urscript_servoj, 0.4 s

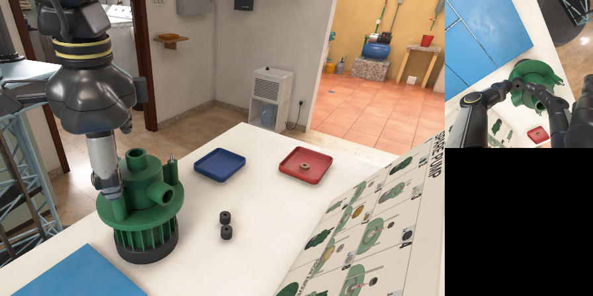R joints 64 44 67 111 -43 61 -108, 625 -147 210, -5 6 -100, -64 76 8, 21, tips 0 -25 176, 30 124 158, 0 20 178, -30 123 158. Torso joints 564. Base. Camera 896 -412 467, -29 81 -51, 94 35 3
servoj([1.1219, 0.7637, 1.1747, 1.9302, -0.7485, 1.0688, -1.8834])
rq_move(219)
set_thumb([0.000, -0.025, 0.176])
set_index([0.030, 0.124, 0.158])
set_middle([0.000, 0.020, 0.178])
set_ring([-0.030, 0.123, 0.158])
set_torso([0.564])
set_base([0.000, 0.000, 0.0000])

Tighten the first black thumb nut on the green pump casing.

servoj([1.0970, 0.6908, 1.0889, 1.9486, -0.6550, 0.9743, -1.4976])
rq_move(247)
set_thumb([0.000, -0.012, 0.172])
set_index([0.030, 0.110, 0.168])
set_middle([0.000, 0.004, 0.172])
set_ring([-0.030, 0.111, 0.168])
set_base([0.000, 0.000, -0.0003])
